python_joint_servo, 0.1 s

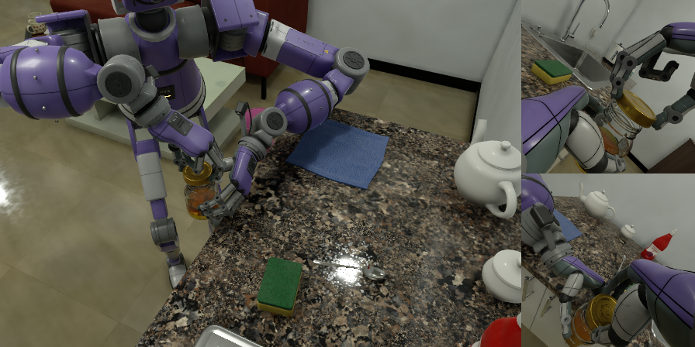R joints 143 39 -96 118 -88 56 -151, 457 3 134, 0 0 -100, 59 81 0, 50, tips 16 13 124, 25 78 125, 7 79 125, -10 43 56. L joints 85 60 -75 133 19 -24 129, 455 0 62, 0 -94 -34, -100 0 0, 59, tips 16 -11 124, 20 -84 125, 4 -86 125, -13 -85 121. Torso joints 373. Camera 1032 -70 694, -66 23 -71, 34 94 -1
right.servo_j([2.502, 0.676, -1.678, 2.053, -1.533, 0.979, -2.629])
right.gripper.move(0.050)
right.move_thumb(0.016, 0.013, 0.124)
right.move_index(0.025, 0.078, 0.125)
right.move_middle(0.007, 0.079, 0.125)
right.move_ring(-0.010, 0.043, 0.056)
left.servo_j([1.487, 1.051, -1.300, 2.314, 0.325, -0.426, 2.246])
left.gripper.move(0.059)
left.move_thumb(0.016, -0.011, 0.124)
left.move_index(0.020, -0.084, 0.125)
left.move_middle(0.004, -0.086, 0.125)
left.move_ring(-0.013, -0.085, 0.121)
torso.move(0.373)

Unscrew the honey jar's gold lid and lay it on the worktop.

right.servo_j([2.530, 0.661, -1.685, 1.986, -1.513, 1.002, -2.615])
right.gripper.move(0.034)
right.move_thumb(0.021, 0.061, 0.107)
right.move_index(0.022, 0.054, 0.119)
right.move_middle(0.006, 0.054, 0.116)
left.servo_j([1.486, 1.050, -1.301, 2.312, 0.325, -0.425, 2.245])
left.gripper.move(0.044)
left.move_thumb(0.018, -0.059, 0.109)
left.move_index(0.020, -0.055, 0.120)
left.move_middle(0.004, -0.070, 0.122)
left.move_ring(-0.012, -0.077, 0.121)
torso.move(0.374)
